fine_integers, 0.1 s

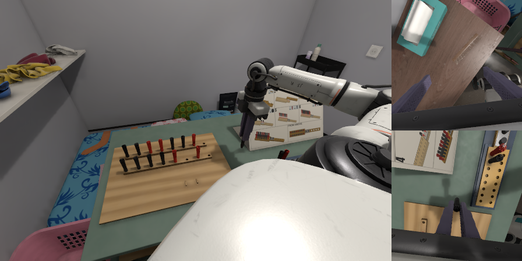R 246 -591 895, 1 -1 -100, -76 65 -1, 16. L 491 385 1043, 0 0 -100, 0 -100 0, 128. Base. Head -55 38. Camera 120 -71 1312, 45 -65 -62, -82 -57 0
24631,-59051,89541,-13098,28502,-158,1581,49085,38520,104332,31407,2,-11,12800,0,0,0,-9604,6645

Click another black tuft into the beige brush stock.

17908,-59993,89543,-13129,28573,-15,1195,49083,38511,104337,31418,-2,4,12800,-26,2,0,-9601,6644
